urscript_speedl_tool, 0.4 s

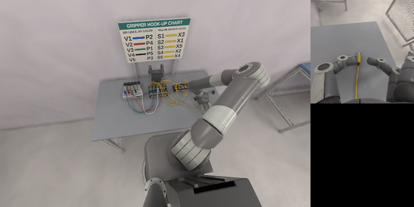R 473 860 491, 65 72 -23, -19 -14 -97, 25, tips 0 -25 158, 30 125 157, 0 23 160, -30 124 157. Base. Camera 1763, 0 86 52, 100 0 0

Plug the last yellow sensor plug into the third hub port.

speedl(in_tool([-0.007, -0.004, 0.010, -0.01, 0.00, 0.00]), a=5)
rq_move(213)
set_thumb([0.000, 0.000, 0.000])
set_index([0.000, 0.000, 0.000])
set_middle([0.000, 0.000, 0.000])
set_ring([0.000, 0.000, 0.000])
set_base([0.000, 0.000, 0.000])
